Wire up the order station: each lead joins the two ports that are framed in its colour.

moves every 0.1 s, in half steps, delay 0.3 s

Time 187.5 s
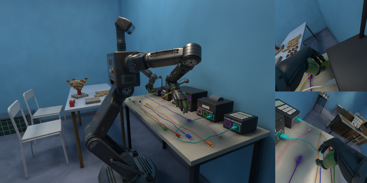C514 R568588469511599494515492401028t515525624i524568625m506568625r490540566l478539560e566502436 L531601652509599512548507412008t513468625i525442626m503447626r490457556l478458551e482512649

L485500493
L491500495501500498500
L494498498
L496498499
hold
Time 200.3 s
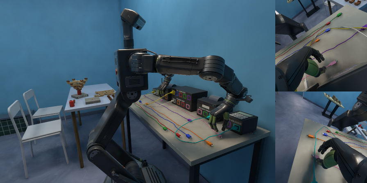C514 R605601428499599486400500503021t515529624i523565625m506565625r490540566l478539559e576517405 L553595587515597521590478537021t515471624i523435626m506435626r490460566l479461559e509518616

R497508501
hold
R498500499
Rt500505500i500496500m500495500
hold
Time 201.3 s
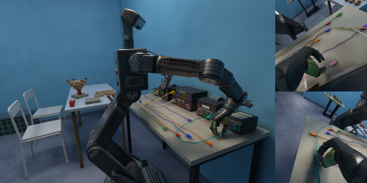C514 R605606427499599486400500503013t515533624i523561625m506560626r490540566l478539559e576520407 L553595587515597521590478537021t515471624i523435626m506435626r490460566l479461559e509518616

Rt501509498i500496499m500494498r500500499l501500499
Rt502515496i499494498m500492497r500500497l501500497
Rt502516495i499493498m499491497
R497496501r500500497
R492486504t501515495r500500497l501500498
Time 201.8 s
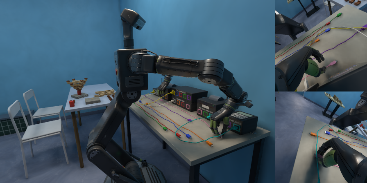C514 R605606427499599486400500503010t515533624i524558625m506557625r490540566l479539559e577520407 L553595587515597521590478537021t515471624i523435626m506435626r490460566l479461559e509518616

R489480509l501500498
R485496512t501510497r500500497l500500498
R488512511t501511496r500500497l500500498
R492512506 L498498499
Rl500500498
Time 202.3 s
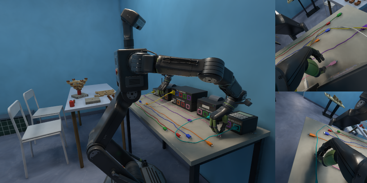C514 R604604428500599486400500503000t516539623i523553624m506554625r490540561l479539555e576519406 L553595587515597521590478537021t515471624i523435626m506435626r490460566l479461559e509518616

R499504497t500505498i500501500m500497498r500500501l500500501
Rt499496500i500507501m501505499r500500502l500500503
Rt499489501i501511501m501509500r499501505
Rt499488502i501511501m500509500r499501505l500500505
Rt499487502r500500504
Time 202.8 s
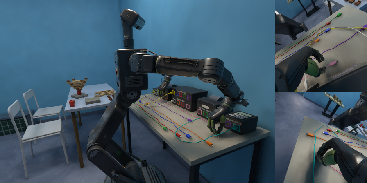C514 R602605430500599486400500503000t516540623i523554624m506555625r491540559l479539553e576519406 L553595587515597521590478537021t515471624i523435626m506435626r490460566l479461559e509518616

Rt498491501r500500502l500499502
Rr500500502l500500501
hold
R498492499t500502500i500499500
R497486501t501504500
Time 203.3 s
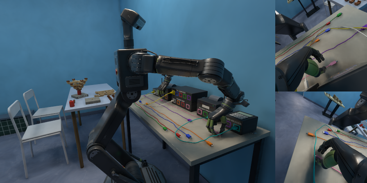C514 R602606430500599486400500503024t516527624i524565625m506565625r490540565l478539559e576520406 L553595586515597521590478537021t515471624i523435626m506435626r490460566l479461559e509518616

R498476506500502500500
R498470512500508500500
R499466523500514500500t500501500
R499468529500518500500
R499470529500518500500
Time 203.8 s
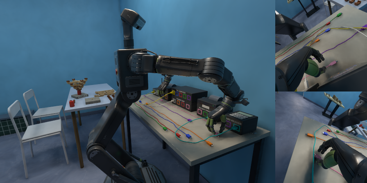C514 R602603430499599486400500503022t515528624i524565625m506565625r490540566l478539559e576518405 L553595586515597521590478537021t515471624i523435626m506435626r490460566l479461559e509518616

R499474527500514500500
R499480521500510500500
R498486512500508500500e503492505
R498492506e503494505
Re503498505
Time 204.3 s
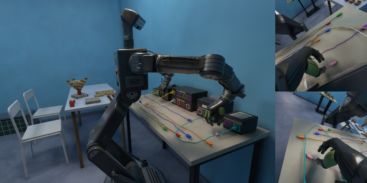C514 R603595438497599486402500518022t515528624i524565625m506565625r490540566l478539559e577515406 L553595587515597521590478537021t515471624i523435626m506435626r490460566l479461559e509518616

hold
hold
R499510489503508499500 L497508508
R501520477503516499500 L498520518
R505532468500526500500 L497532527502500501500
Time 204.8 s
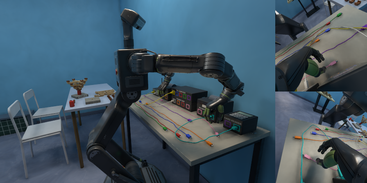C514 R602594440497599486402500521022t515528624i524565625m506565625r490540566l478539559e577514406 L553595587515597521590478537021t515471624i523435626m506435626r490460566l479461559e509518616

R506542464500530500500 L498540531502502501500
R503540473500520500500 L497538520
R500532487 L497532508
R499522497 L497522501
R496514499 L497514501
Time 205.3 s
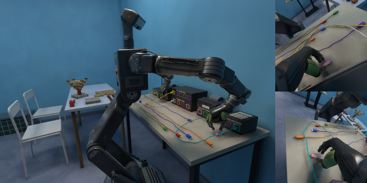C514 R604602433494599488408499540022t515528624i524565625m506565625r490540566l478539559e575518403 L553603593515597521591478536021t515471624i523435626m506435626r490460566l479461559e509521616

R496508501 L496508499
R496504501 L496504499
hold
Lm500497501
R500500500m501500501
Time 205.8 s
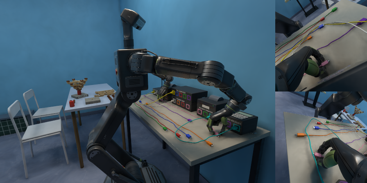C514 R603607432494599488409500541021t515528624i524565625m506565625r490540566l478539559e575522404 L553608593515597521591478536020t515471624i523436626m506437624r490460566l479461559e509523615

Lm500496501
Rt500505500i500496501m500496501 Lt500495500i501505500m500502501
Ri500496500m500496500 Lm500503501
Rt500505500i500495500m500495500 Lt500495500i500506500
Rt500505500i500494500m500495500 Lt500496500i500506500m500503501
Rt500505500m500495500 Lt500501500i500501500m500503501
Rt500501500i500494500m500495500 Lm500504501
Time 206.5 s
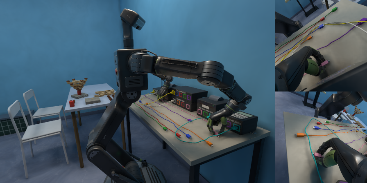C514 R603607432494599488409499540014t515532625i524561626m506562625r490540566l478539559e575522404 L553608593515597521591478536013t515468624i524440626m506440624r490460566l479461559e509523615

Rt500506498i499497498m500498499 Lt500498499i499502499m500499500
Rt501516494i498493497m499495497r500500498l501500498 Lt501487497i498508498m500501499r500500499l500500499
Rt503526489i497490495m499491495r500500497 Lt502477493i498512496m500505497r500500497l501500497
Rt503526489i497488495m499489495l501501497 Lt503472489i497514494m499510495
R496498499i497487495r500500497 Lr500500497
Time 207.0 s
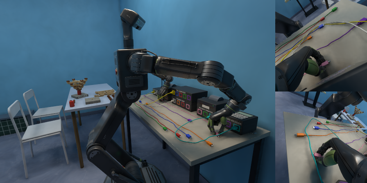C514 R603607432494599488409499540009t515534625i524557626m507558625r490540566l478539559e575522404 L553608593515597521591478536010t515468624i524442626m506443625r490460566l479461559e509523615

R494490498r500500497l501500498 L496492499t504475490i497514495m499511495r500500497l501499498
R487480496l500500498 L491484497i498515494l501500498
R463472490r500500497l500500498 L476478490r500500497l500500498
R443468483500498500500 L462476481t504476490r500500497l500500498
R448456485500488500500i498486495r500501497l500501498 L446480473e470486513
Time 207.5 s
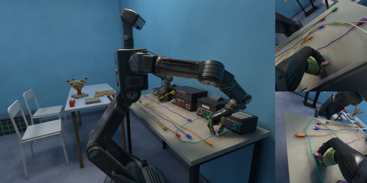C514 R603606432494599488409500540006t515537624i523558626m506558625r490540562l479540556e575522403 L553607593515597521591478536006t514463624i524442626m506443625r490460562l479460556e509523615

R464446488500476500500 L436488470r500499497l500499498e468488513
R483438494499468502500 L432494469
R495434496497464501500r500501498l500501498 L435492467
R499430497497464501500 L449476464499506502500i495514494r500499499l500499499
R499430497497464501500e504460508 L467456459501514504500
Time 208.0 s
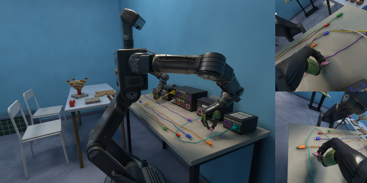C514 R592595428496599487404500528006t515537624i524558626m506558625r490541558l478541553e569514392 L540603587516596522590477536005t513463624i526444626m506443625r490460558l479460553e502520619

R499434497497462501500m499488495r499501499e504466508 L489438456503520505500
R499440497497462501500e501472504 L505430455503522505500i496515494r499499499l500499499
R499448497499464502500e502472507 L512426458503524505500
R499454497497464501500e502476507 L512428458502524507500
R499456497497462501500 L513428456502524507500
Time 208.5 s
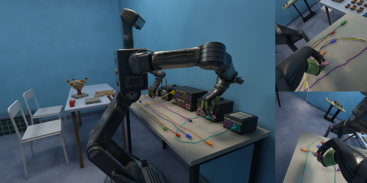C514 R592577428501599485400500493006t515537624i524558626m506558625r490542556l478542551e569504392 L531592576516597521595479525005t513463624i524443626m506443625r490459557l478459551e499518620

R499458497498462499500 L513430454503526505500
R499472496498464499500 L515438450503528505500e570468467
R497488495497464501500 L515448444502528507500e574454457
R497498495497462501500e503480510 L517462438502528507500e579444440
R499498496497462501500 L518478434502528507500e580458432
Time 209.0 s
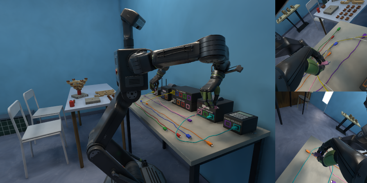C514 R592565427506599485409499458006t515537624i524557626m506558625r489542556l478542551e569498393 L535573564515597519599484501005t513463624i524443626m506443625r490458556l478458551e514512615

R499496496500464500500 L519490432502528507500e574470430
R497498495499464502500e498492499 L519498432502528507500e569472422
R497498497497462501500 L518496434503528505500e560476421
R499498497498462499500 L517498438501528504500e552482422
R499498497498464499500 L517504438501530504500e547482419
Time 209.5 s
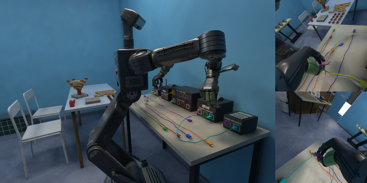C514 R593565426510599487429498429006t515537624i524557626m506558625r489542556l478542551e569494394 L540566546513598517596491474005t513463624i524443626m506443625r490458556l478458551e535500598

R499496497498464499500 L517508436503530505500e543494417
R499498497498464499500 L517522438502528507500e538516420
R501496498498462499500 L515534442500528506500e531526426
R500496500497462501500 L513546449503528505500
R500498500497464501500 L512554453503528505500
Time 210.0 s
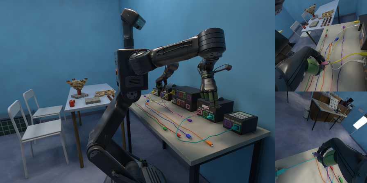C514 R593565425514598490459497409006t515537624i524557626m506558625r489542556l478542551e568492393 L545567528513598516586497448005t513463624i524443626m506443625r490458556l478458551e550495575

R504498501498464499500 L513562456501528504500e517574443
R506496502500464500500 L512566458501528504500e507604454
R508496503500466500500 L508562463501524504500e498604461
R509498503498470499500 L506554468501520503500e493588466
R507498504498478499500e495510490 L504540476501514503500e492564474
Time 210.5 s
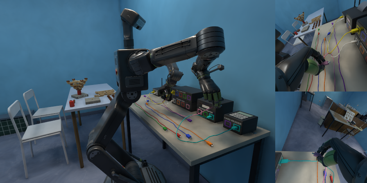C514 R594565424517598494493495400006t515537624i524557626m506558625r489542556l478542551e565492389 L549583514511598515569503427005t513463624i524443626m506443625r490458556l478458551e556508556

R503498503498486499500 L503526484499510502500e491546482
L501512492e494526494
R499498502500498500500 L498502499e497512497
hold
L497498501501500498500
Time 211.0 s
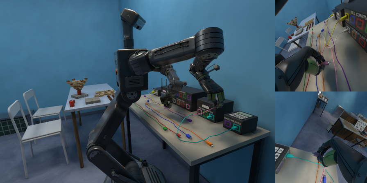C514 R597565425518598497515494401006t515537624i524557626m506558625r489542556l478542551e563493386 L551594506510598514557506418005t513463624i524443626m506443625r490458556l478458551e555529548

L497498501
hold
hold
R497496503
L499498504
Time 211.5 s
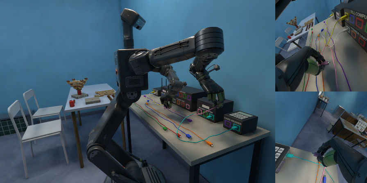C514 R597565425518598497515495401006t515537624i524557626m506558625r489542556l478542551e563493386 L551594506511598515557506418005t513463624i524443626m506443625r490458556l478458551e554530548

hold
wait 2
L514504509
L537510517500498500500e498504512
L561516527499494502500e498506512
L574518531499494502500e497508509
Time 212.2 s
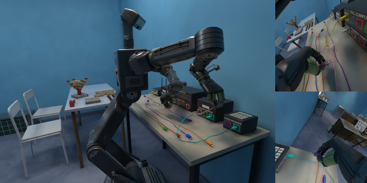C514 R597565425518598497515495401006t515537624i524557626m506558625r489542556l478542551e563493386 L551594507511598515557506418005t513463624i524443626m506443625r490458556l478458551e555530548

L574516531500496500500e499502504
L564514528e498506499
R496498501 L551510524e496512499
L536506519
L525504513
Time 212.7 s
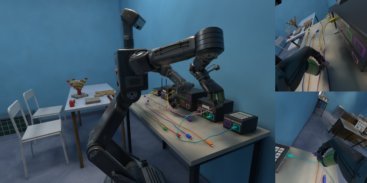C514 R597565425518598497515495401006t515537624i524557626m506558625r489542556l478542551e563493386 L568599513509598515560507420005t513463624i524443626m506443625r490458556l478458551e554531550

L516502508
L507500504
hold
hold
hold
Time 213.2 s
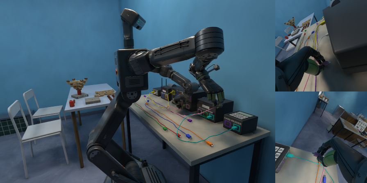C514 R597565425518598497515495401006t515537624i524557626m506558625r489542556l478542551e563493386 L578601518509598515560507420005t513463624i524443626m506443625r490458556l478458551e554532550

L508498507499500497500
L519500513e497506501
L522500516e498508499
L521498513e499506496
L518496510e499504496
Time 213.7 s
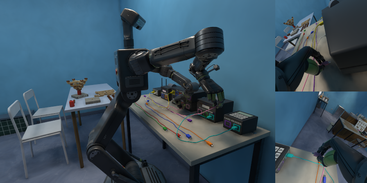C514 R597565425518598497515495401006t515537624i524557626m506558625r489542556l478542551e563493386 L580601519510598515560506420005t513463624i524443626m506443625r490458556l478458551e554532550

L511498506
L506496502
L503494499
L503494499
L503494499
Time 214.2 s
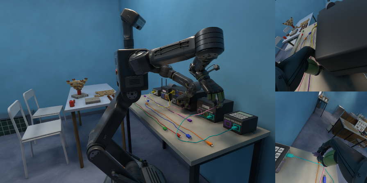C514 R597565425518598497515495401006t515537624i524557626m506558625r489542556l478542551e563493386 L585602521510598515560506420005t513463624i524443626m506443625r490458556l478458551e553534550

L502496501
L503498505
L503498505
L504498506501500498500
hold
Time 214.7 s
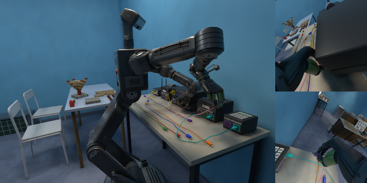C514 R597565425518598497515495401006t515537624i524557626m506558625r489542556l478542551e563493386 L586601520510598514560506420005t513463624i524443626m506443625r490458556l478458551e554533549

hold
L507496504
L511496504
L513496504
L515496505
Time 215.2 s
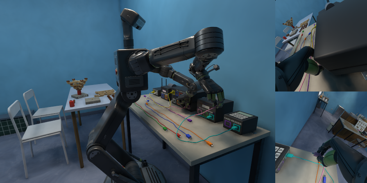C514 R597565425518598497515495401006t515537624i524557626m506558625r489542556l478542551e563493386 L587601521510598515560506420005t513463623i524443626m506443625r490458556l478458551e554533549

L518496504
L518496504
R499498502 L517496506
L514496509
L513498511
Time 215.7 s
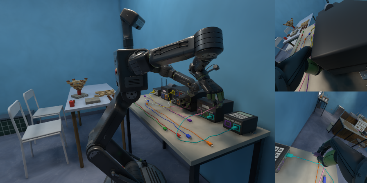C514 R596565425518598497515495401006t515537624i524557626m506558625r489542556l478542551e563493386 L588601521509599515560506420005t513462623i524441627m506441625r490458556l478458551e554533547

L513498511
hold
L514498509
hold
hold
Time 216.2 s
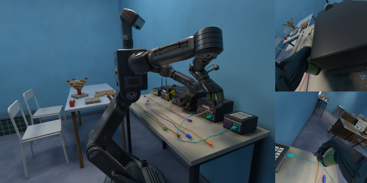C514 R596565425518598497515495401006t515537624i524557626m506558625r489542556l478542551e563493386 L588601521509599514560506420005t512461623i524441627m505441625r490458556l478458551e554532547

R493506508500502500500 L505498504501500498500t505481492i497515494m500512495l501501501
R482516515 L496496501t504493497i499506497m500505497r500501504
R471524522500504500500 L494498500t503506501i500496499m501496500r500502508l501503505
R463530528500506500500 L496496501498500499500t502510501i500493499m501493500l501502508
R456532530500506500500 L492488499t502511501i500492499m501492500
R454532529500506500500 L488478498t501508501r500499503
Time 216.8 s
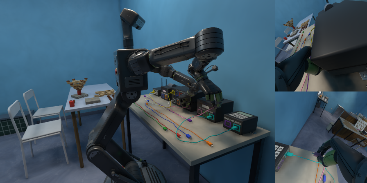C514 R595567426518598497514495401006t515537624i524557626m506558625r489542556l478542551e564493388 L588601521509599515560506420006t513462623i524441626m506441625r490458557l478459551e554532548

R456532530500506500500 L480466497t500503500i500498500m500498500r500500502e508472509
R458534530 L469454498e512454515
R458534530499504502500 L451440502500502500500m500501500e508444532
R458532530501506503500 L433430511499506502500i500501500e504432546
R458532530502506501500 L425430527499508504500e502412549
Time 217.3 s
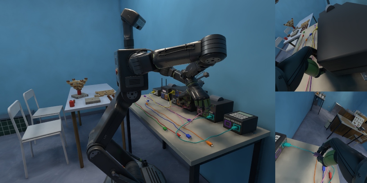C514 R585576434518598496508494401006t515537624i524557626m506558625r489542556l478542551e572498397 L586596520509599514560506420025t515473624i524433625m507433625r490459565l479461559e555529550

R459534528500506500500e521532545 L426440543499508504500e494402549
R460530524 L430464563501508504500e485408550
R469522523500504500500 L435482579499508504500e477426562
R475522517500506500500 L428498581498508506500e471456566
R485512514 L425498572498510506500e471458556
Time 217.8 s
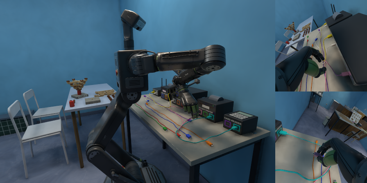C514 R573586441517598494504493400006t515537624i524557626m506558625r489542556l478542551e578507409 L569580526509599513555506417024t515473624i524434625m507434625r490460566l479461559e555508562

R489504507 L425500559501510504500e474468546
L433496549501508503500e476482540
L448498535499506504500e480492535
L464498524499504504500
L483500513
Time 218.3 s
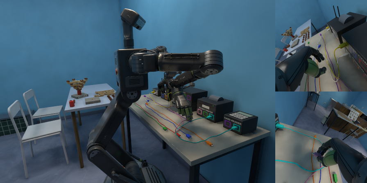C514 R568591446518598493500493400006t515537624i524557626m506558625r489542556l478542551e580511416 L550578545507599511547507412024t515473624i524434625m507434625r490460566l479461559e548493578

L494500504
hold
hold
hold
hold
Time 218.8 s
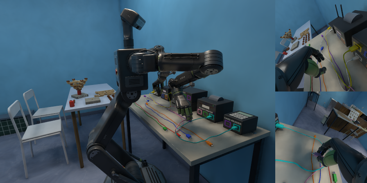C514 R568591446517598493501493400006t515537624i524557626m506558625r489542556l478542551e580511415 L542578551506599510544507411024t515473624i524434625m507434625r490460566l479461559e545492583

hold
L498498499
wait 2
B500501501
B499509509
B496524524
B493537537
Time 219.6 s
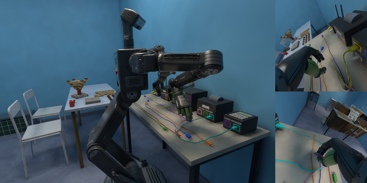C514 R568591446517598493501493400006t515537624i524557626m506558625r489542556l478542551e580511415 L542578551505599511544507411024t515473624i524434625m507434625r490460566l479461559e545492583

B491543543
B492540540
L497498495501502498500 B495528528
B498512512
hold
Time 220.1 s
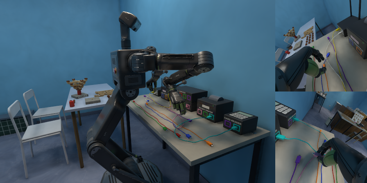C514 R565590472518598495512493401006t515537624i524557626m506558625r489542556l478542551e581512440 L527578574504599511554507416024t515473624i524434625m507434625r490460566l479461559e528492603

hold
L500498500
R494494511500500500500
hold
hold
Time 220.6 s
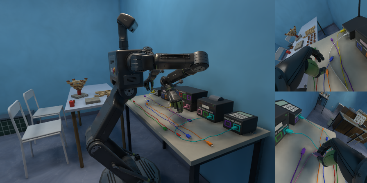C514 R564591477518598497515494401006t515537624i524557626m506558625r489542556l478542551e580511449 L523578577504599512556508418024t515473624i524434625m507434625r490460566l479461559e521492610

hold
hold
hold
hold
hold
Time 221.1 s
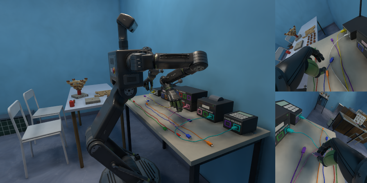C514 R564590479518598496515494401006t515537624i524557626m506558625r489542556l478542551e580511450 L522578579505599511556507418024t515473624i524434625m507434625r490460566l479461559e520492611

R514506509
R537514517500502500500
R557524524500504500500
R572530531501504498500
R574528531501504498500
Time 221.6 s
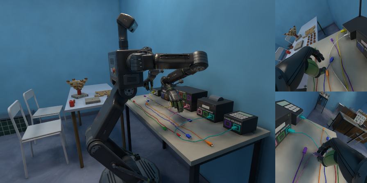C514 R566592480518598496515494401006t515537624i524557626m506558625r489542556l478542551e580511450 L522578579505599512556507418024t515473624i524434625m507434625r490460566l479461559e520492611

R566522529
R552514522501502498500
R537506517
R525502513
R516502508
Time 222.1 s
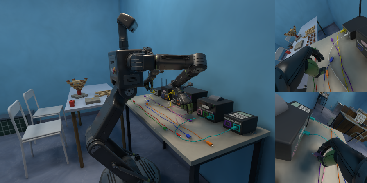C514 R585599487518598496511494401006t515537624i524557626m506558625r489542556l478542551e581514454 L522578579504599512556507418024t515473624i524434625m507434625r490460566l479461559e520492611

R508500503
hold
hold
hold
hold
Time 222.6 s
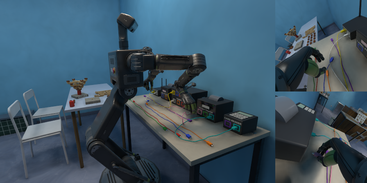C514 R591600489518598496511494401006t515537624i524557626m506558625r489542556l478542551e581514457 L522578579504599512556507418024t515473624i524434625m507434625r490460566l479461559e520492611

R510500501500494500500
R524500504500490500500
R527500507
R525498508
R518498508
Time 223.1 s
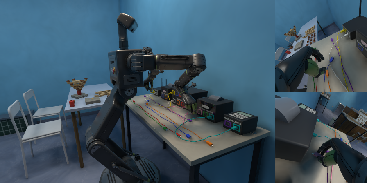C514 R593601490518598496514494401006t515537624i524557626m506558625r489542556l478542551e581514457 L522578579504599512556507418024t515473624i524434625m507434625r490460566l479461559e520492611

R511498506
R504496506
R500494506
R501492504
R499494504
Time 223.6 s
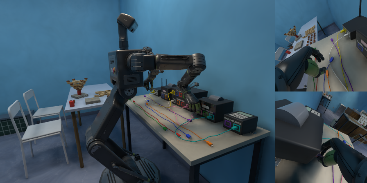C514 R598601491518598497515494401006t514537624i524557626m506558625r489542556l478542551e581514458 L522578579504599512556507418024t515473624i524434625m507434625r490460566l479461559e520492611

R501496503
hold
R504498501
R506498502
hold
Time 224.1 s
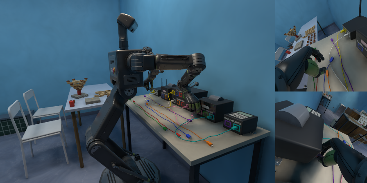C514 R598600492518598497515494401006t515537624i524558626m506558625r489542556l478542551e581514459 L522578579504599512556507418024t515473624i524434625m507434625r490460566l479461559e520492611

hold
R506496506
R509496510
R511494510
R511494512
R513494513
